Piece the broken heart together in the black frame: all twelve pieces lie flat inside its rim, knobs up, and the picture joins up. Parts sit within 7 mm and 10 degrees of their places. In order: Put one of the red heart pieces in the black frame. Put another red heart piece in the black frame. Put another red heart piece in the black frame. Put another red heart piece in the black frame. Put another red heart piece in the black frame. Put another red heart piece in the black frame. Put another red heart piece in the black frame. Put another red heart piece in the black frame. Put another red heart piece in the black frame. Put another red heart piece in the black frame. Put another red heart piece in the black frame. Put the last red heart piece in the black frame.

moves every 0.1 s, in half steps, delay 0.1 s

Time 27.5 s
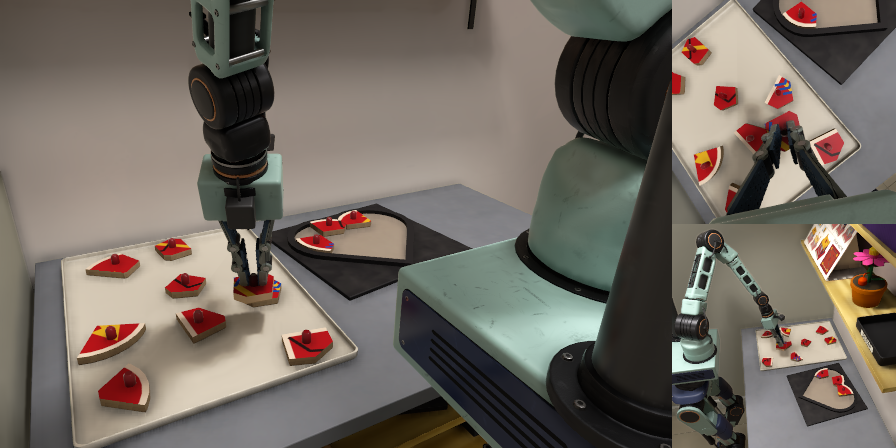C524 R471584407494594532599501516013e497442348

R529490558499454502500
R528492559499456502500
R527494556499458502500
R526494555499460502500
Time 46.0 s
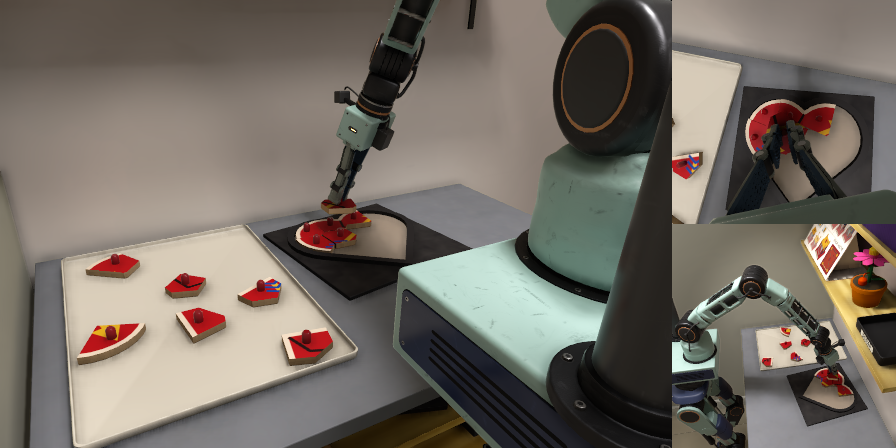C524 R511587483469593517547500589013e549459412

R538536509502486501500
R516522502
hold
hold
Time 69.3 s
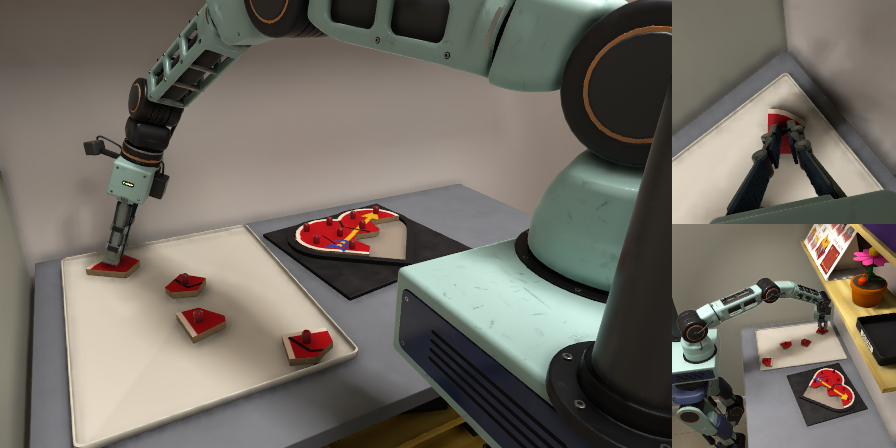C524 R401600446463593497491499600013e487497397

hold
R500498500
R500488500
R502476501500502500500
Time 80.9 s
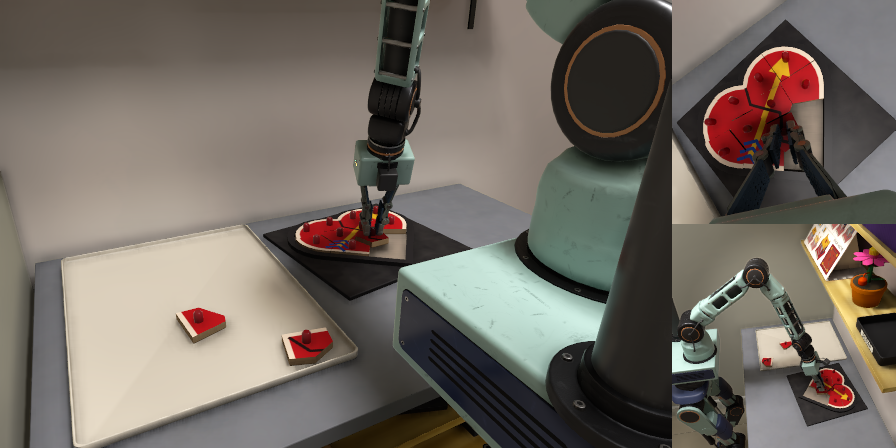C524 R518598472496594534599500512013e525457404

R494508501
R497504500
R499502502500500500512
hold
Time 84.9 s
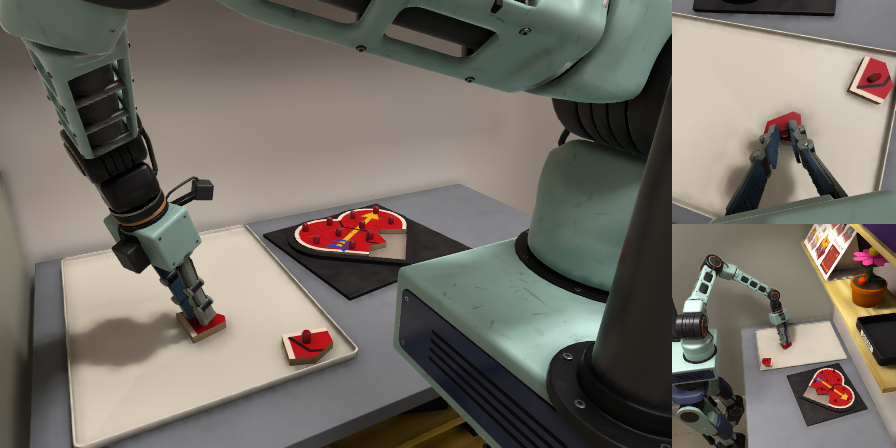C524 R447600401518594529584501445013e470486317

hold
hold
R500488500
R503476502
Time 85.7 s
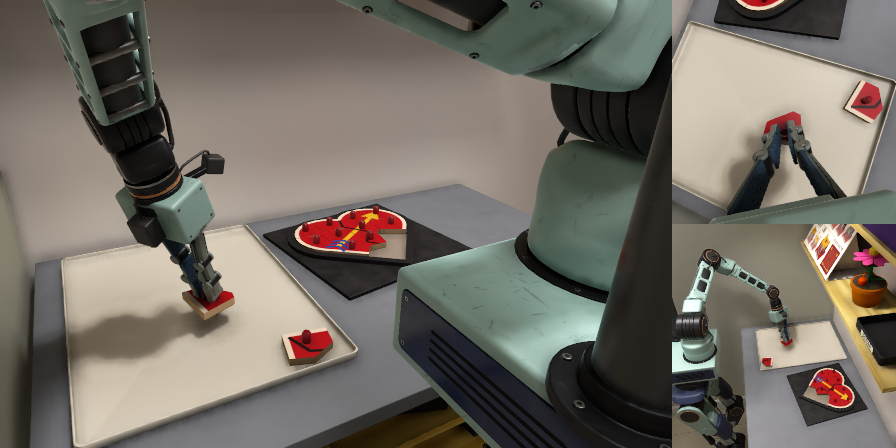C524 R456588408510594532594502467013e475473319

R580468567498436499500e552386603
R580476567498436499500e567388633
R569484558498444499500e576410634
R559488551498450499500e582432626
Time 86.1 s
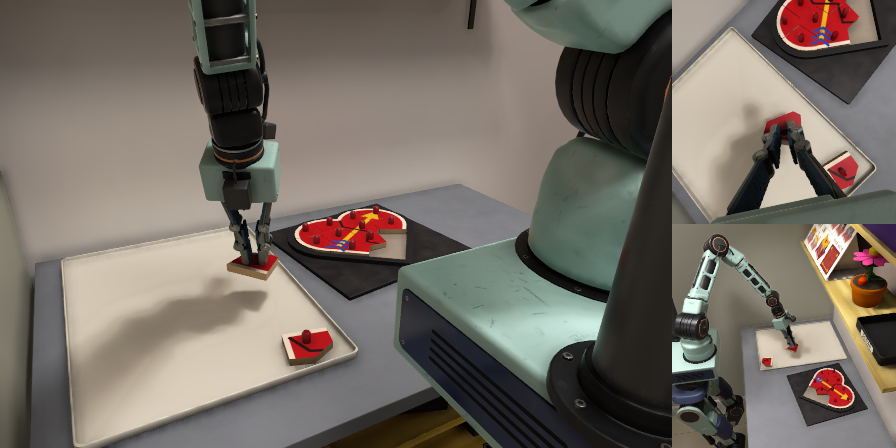C524 R471584421497594534600501506013e489450346

R553490546498454499500e585448616
R551492545500458500500e590458612
R548494542499460502500e596470605
R547494541499462502500e599480594
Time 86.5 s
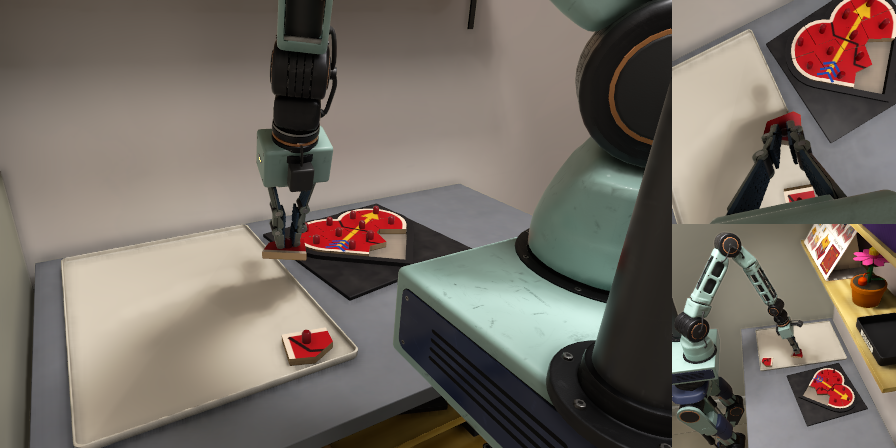C524 R482583431486594531593501537013e508441370

R548494542500460500500e602488587
R549496545500458500500e600496577
R549496548499458502500e592502564
R560498554499454502500e589508558
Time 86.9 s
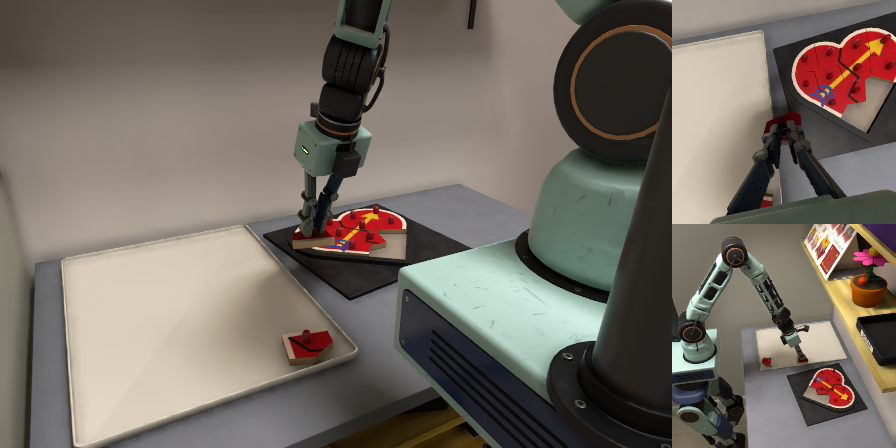C524 R493582441478594526577500564013e528439386

R570500564500444503500e589516558
R576502571500436503500
R581506575502434501500
R581510575503434500500
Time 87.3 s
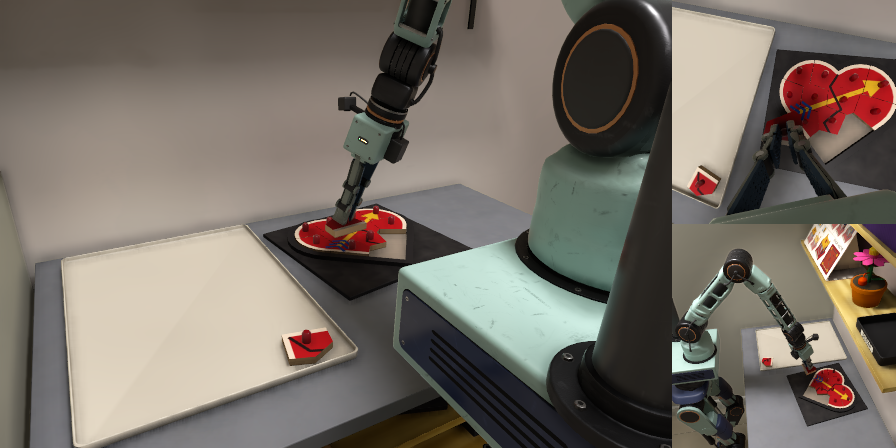C524 R511582457468594511535501594013e545445399

R579514574503436500500
R578520573503438500500
R573528569504440501500
R560532556504450501500
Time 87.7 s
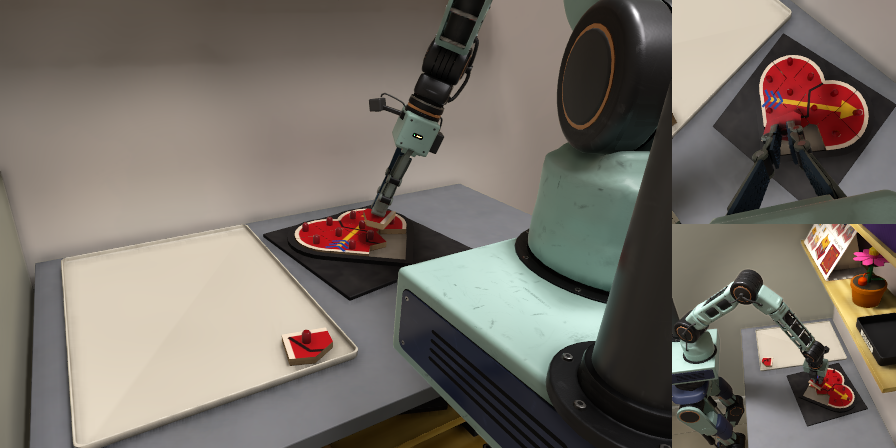C524 R526586471466594498494500600013e557458412

R539534535503470500500
R517526518501486498500
R505514506
hold
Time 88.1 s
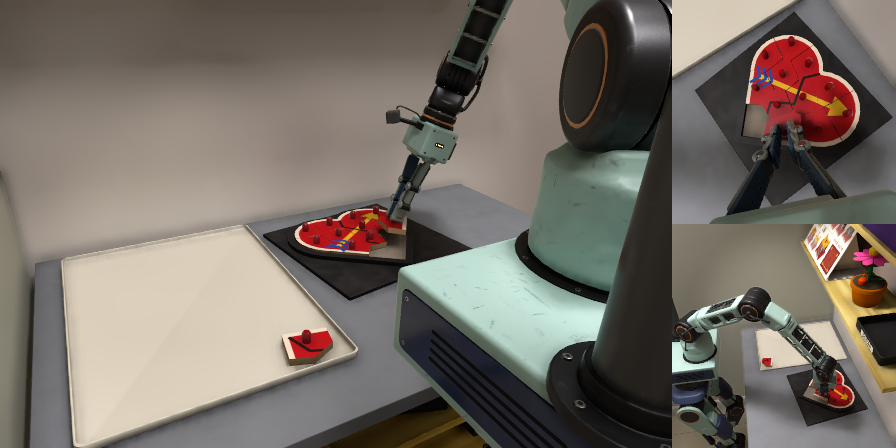C524 R532592476467594493479499598013e560467417

hold
hold
hold
R500508500500498500500
R503518500500496500500
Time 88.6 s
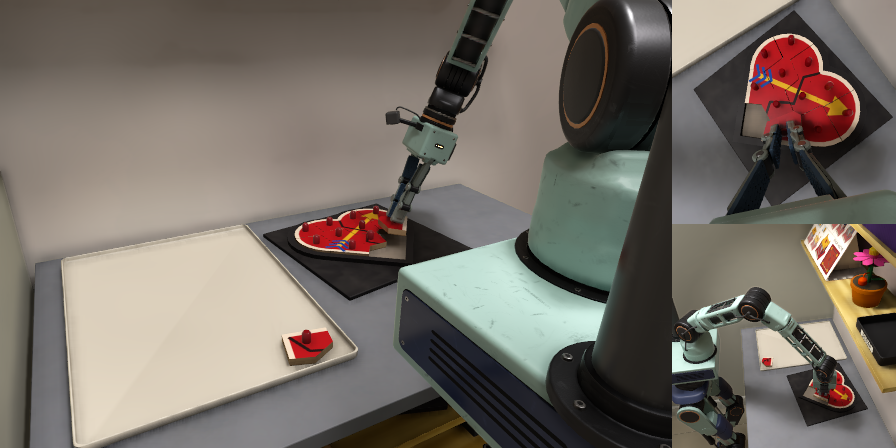C524 R532592476467594494479499598013e560467417

R502524501
R499520502
R496514502
R495506504
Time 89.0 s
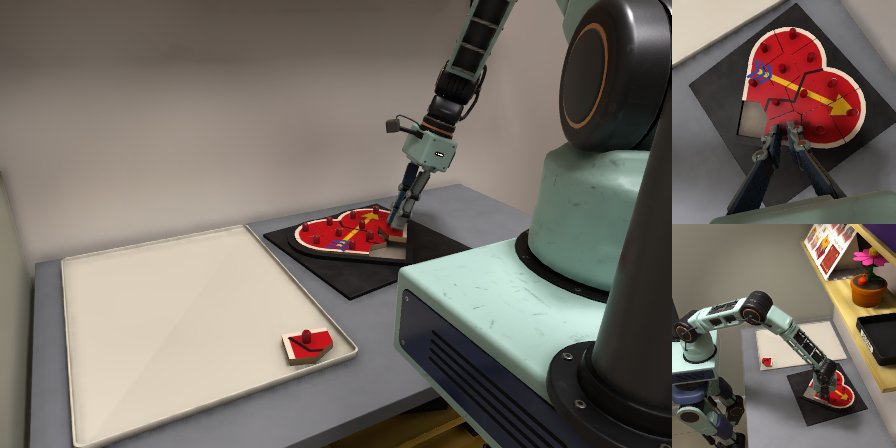C524 R532597476467594493477499597013e560470419

R496508502
R500512500
R502510501
R503506500
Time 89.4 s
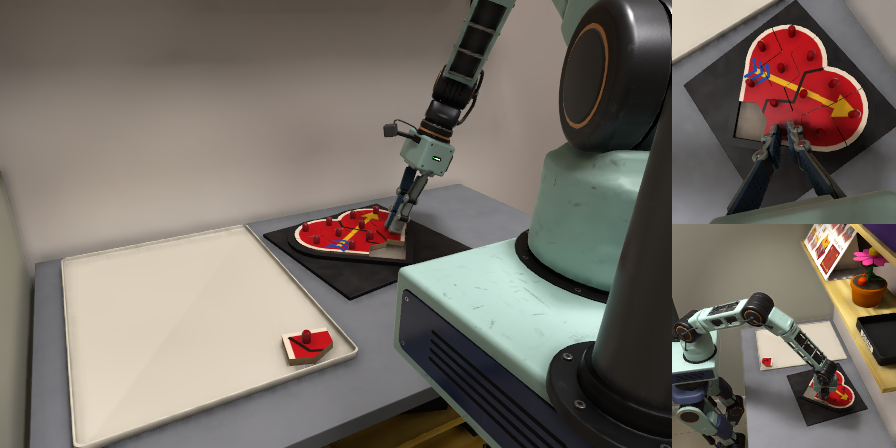C524 R531599477467594493477499597013e560472420

R503504500
R500502500498500499512
hold
R500500500500500500500
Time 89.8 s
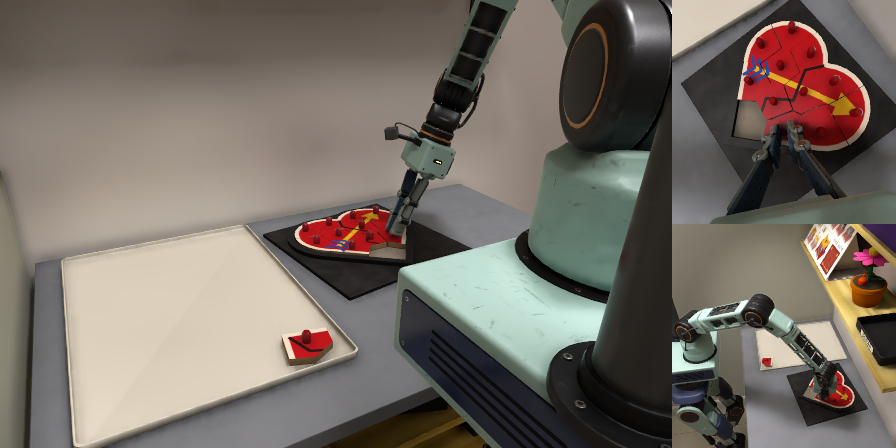C524 R531599477468594492477500597015e560472420

hold
R502498501500500500508
R499488502
R497476498
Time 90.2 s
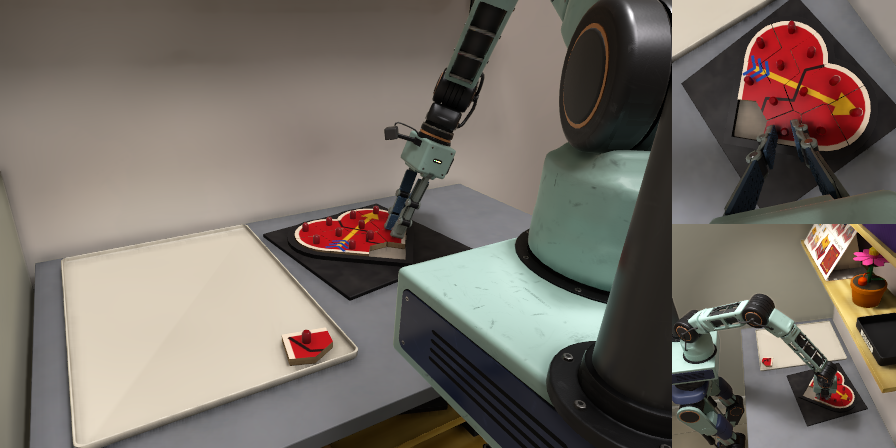C524 R532599477468594492477500597033e560472420

R491462483500496500500e489464481
R479454461500492500500e485450473
R467454434500488500500e484438462
R456460410500482500500
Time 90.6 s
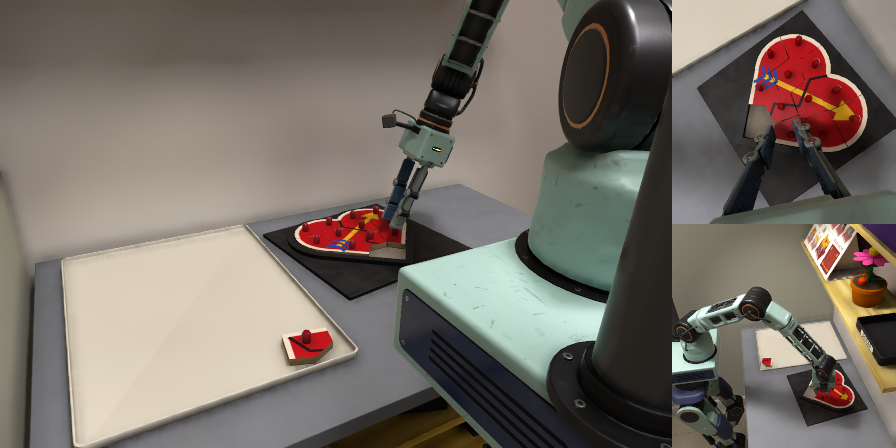C524 R527589469468594491472499596033e557461414

R448468397500480500500
R447476396500480497500
R448484394498480499500
R446488393498478499500
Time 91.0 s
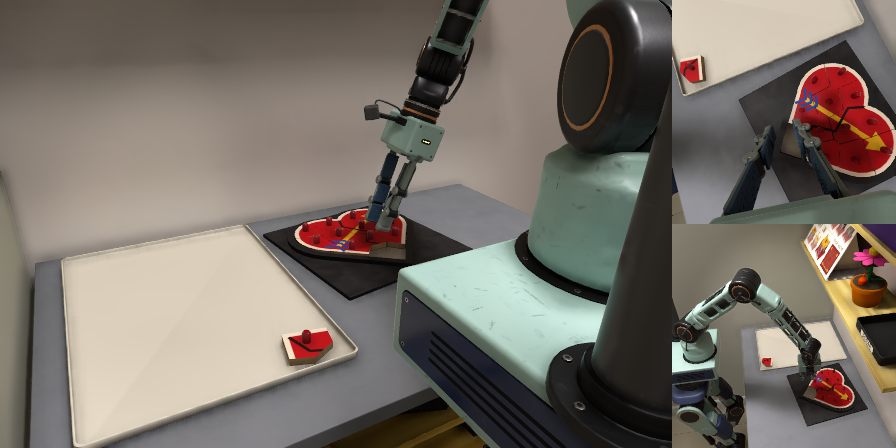C524 R517584449470595488460499592033e553449404

R448492394498478499500
R446494393500480500500
R446498393500480500500
R446500393498480499500
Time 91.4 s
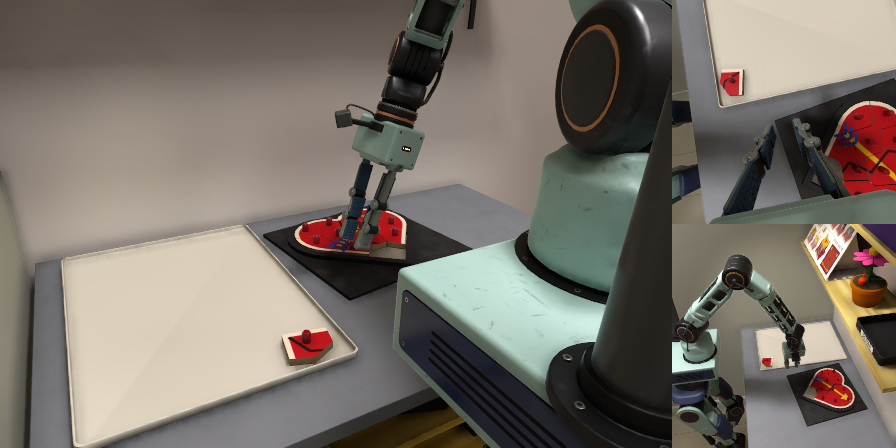C524 R504583422473595484445498583033e548442396

R447506396498480499500
R448512397500480500500e461492485
R451522399499480502500e458502495
R459530413499482502500
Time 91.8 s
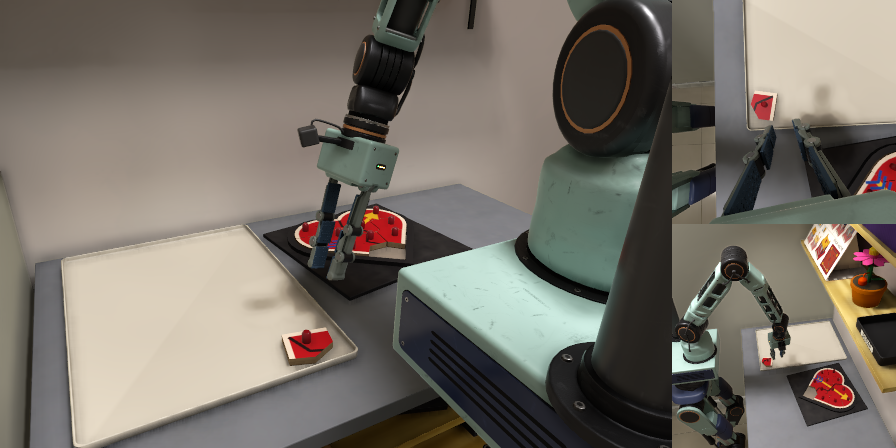C524 R494585403476595481434499575033e539440392

R471534442500488500500
R484530468
R494520485
hold
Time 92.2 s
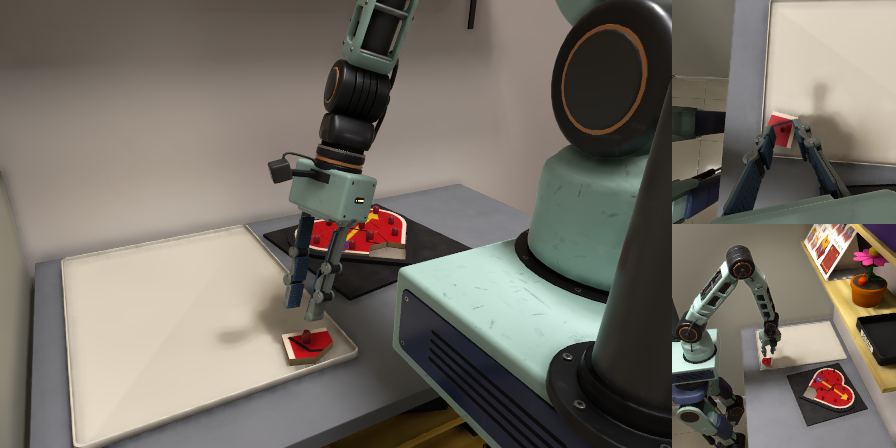C524 R489592391478595479429499570033e534444395

hold
hold
hold
R502516501498498499500
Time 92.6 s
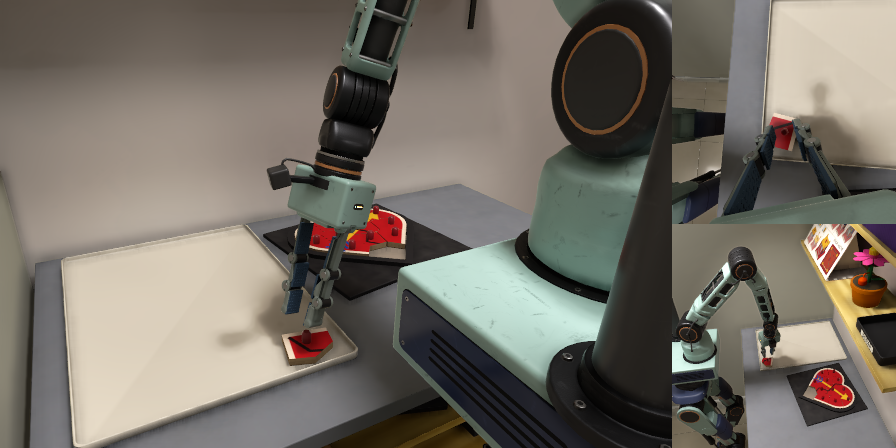C524 R489592391478595479429499570033e534444396

R504532501
R504538501
R504534501500502500492
R502524501
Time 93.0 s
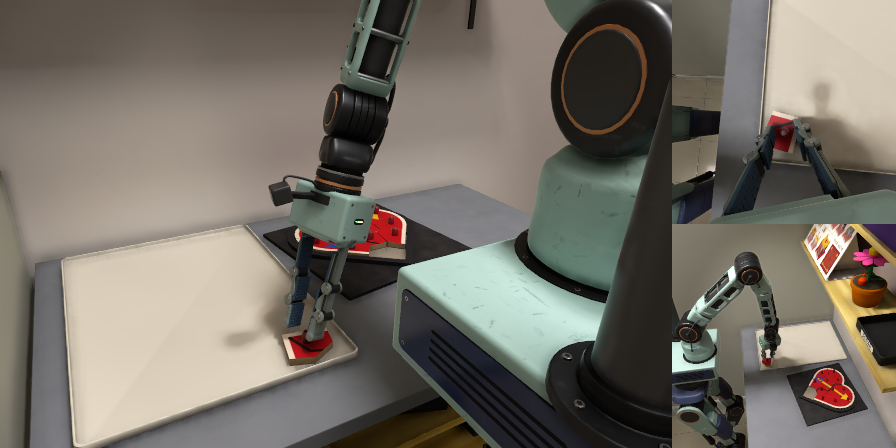C524 R490600391478595478429500570031e532450402

R499512502500500500476
R498504499
hold
hold
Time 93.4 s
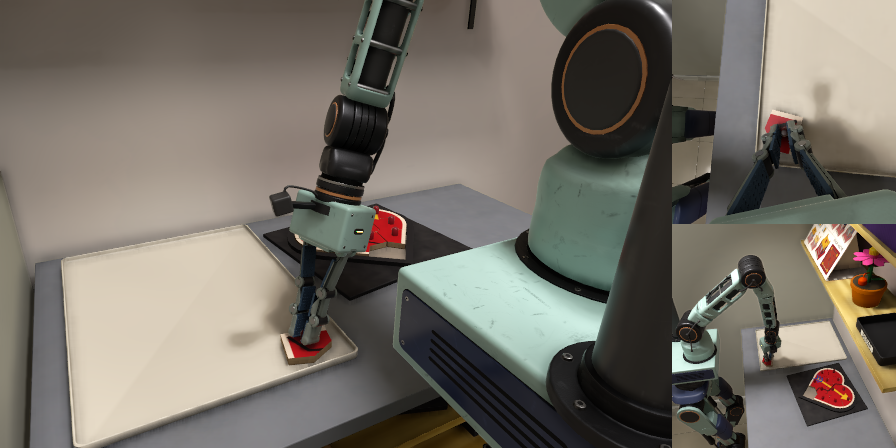C524 R489601391478595478429500570013e532452403

R500498500
R500490500
R500476503500502500500
R505460516500516500500
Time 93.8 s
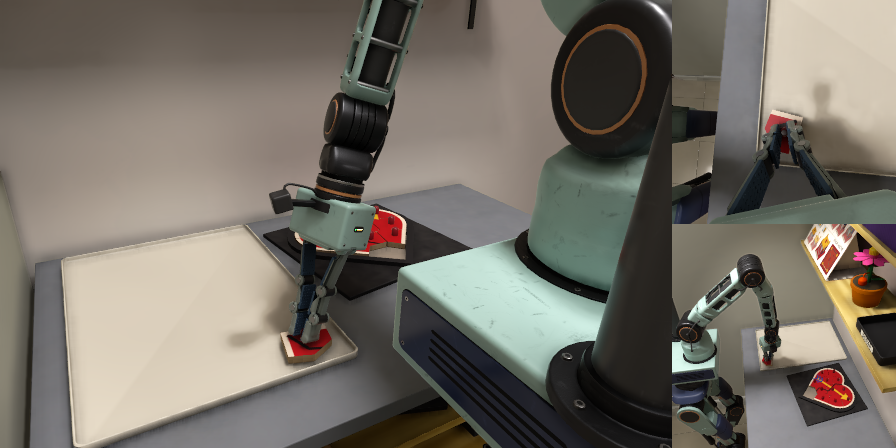C524 R489599391478595478429500571012e533450401

R507452533500532500500
R511456549500548500500
R514464561500562500500
R516472565500568500500
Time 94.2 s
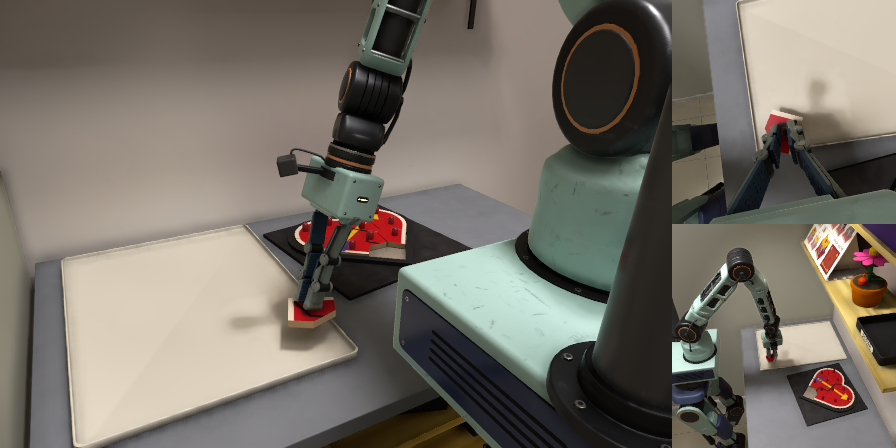C524 R492589401472595487457499590012e540442395

R517478563500568500500
R516484561498568499500
R519488557498568499500
R517488556500568500500
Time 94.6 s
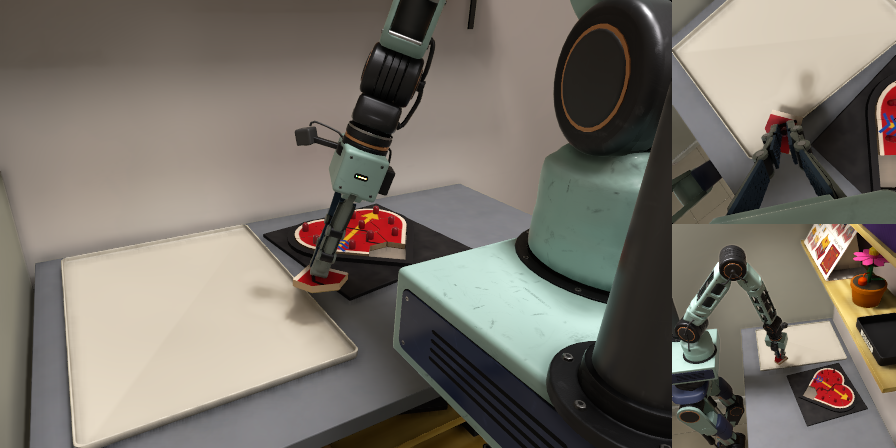C524 R495585415469595502508500600012e544439392

R520490553501568498500
R521492551501568498500
R519494550501568498500
R522496547500568500500
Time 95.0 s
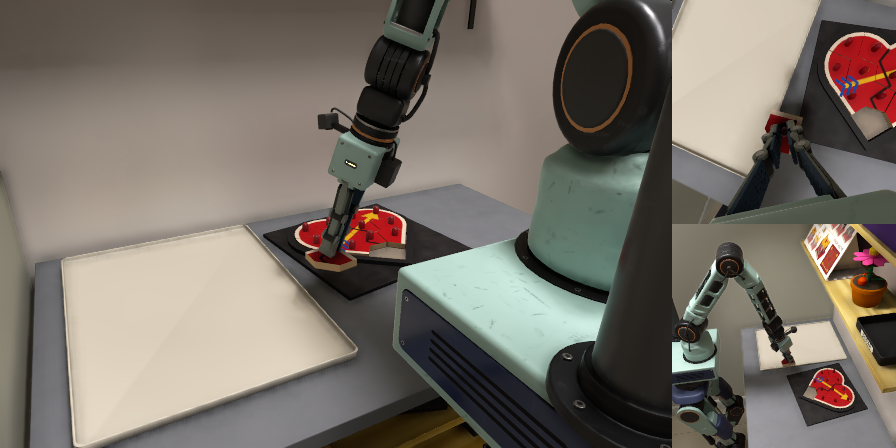C524 R500583427475595519562500579012e542437389

R521496544501566498500
R521498544500566497500
R523498543500566497500
R524500541501568498500
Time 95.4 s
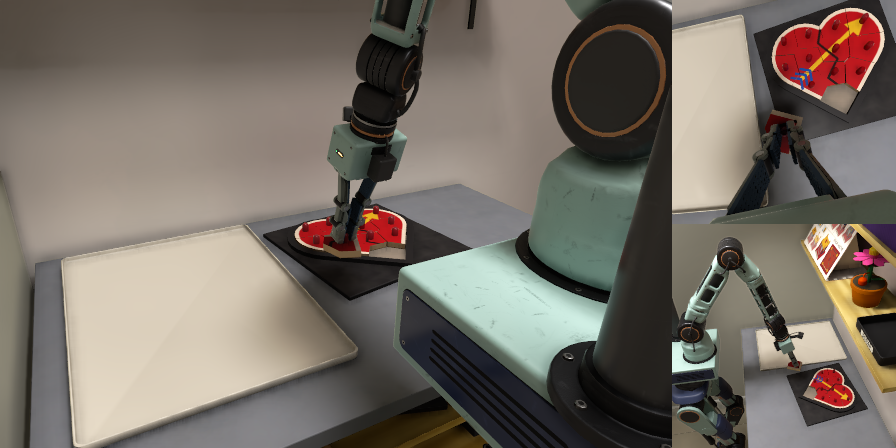C524 R504582436486595527590501544012e527437382

R527502541502568497500e393526455
R527502541502568497500e384540454
R528502539502568497500
R528502539502570497500
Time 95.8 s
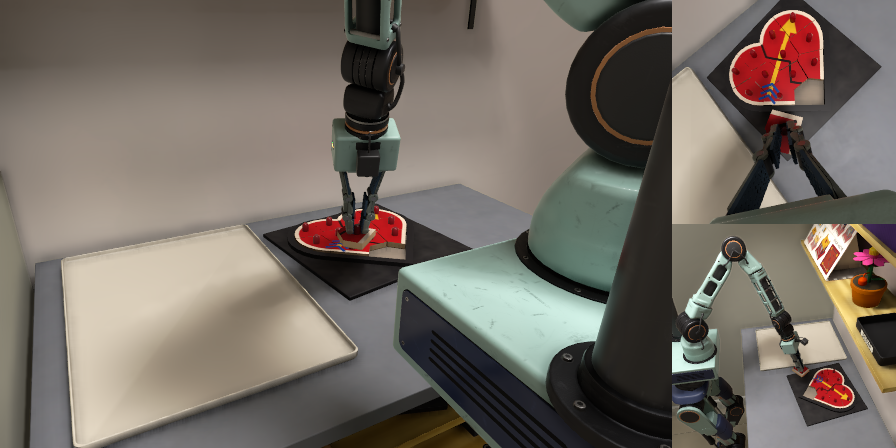C524 R510583445503595530599501488012e503445373

R529502538501570498500
R532504534503570500500
R534508534503570500500
R534512531501568498500
